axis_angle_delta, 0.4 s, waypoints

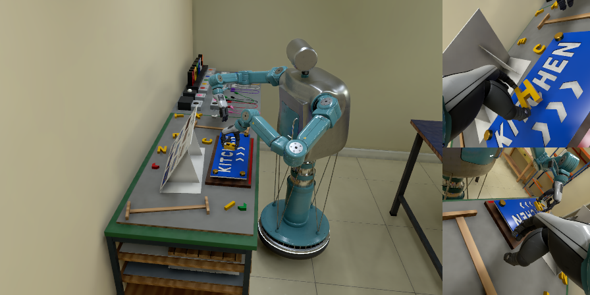R 433 -260 938, 0 0 -100, 1 100 0, 41, tips 15 19 124, 24 75 125, 7 75 126. L 501 68 936, 0 1 -100, -76 65 1, 35, tips 16 -12 124, 15 -80 126, 6 -45 63. Base. Camera 1015 1512 1820, -27 -82 -50, -95 30 2

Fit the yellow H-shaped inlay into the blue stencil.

right position: 0.0 0.0 -0.1; rotation: 0.04 0.95 0.32 0.1; gripper: 4.0; thumb: 0.0 0.0 0.0; index: 0.0 0.0 0.0; middle: 0.0 -0.1 0.0
left position: -0.2 -1.0 -0.5; rotation: -0.01 -0.02 1.00 3.0; gripper: 2.0; thumb: -0.1 -1.7 -0.2; index: 0.2 1.7 -0.2; middle: 0.0 0.0 0.0
base: 0.0 0.0 0.0
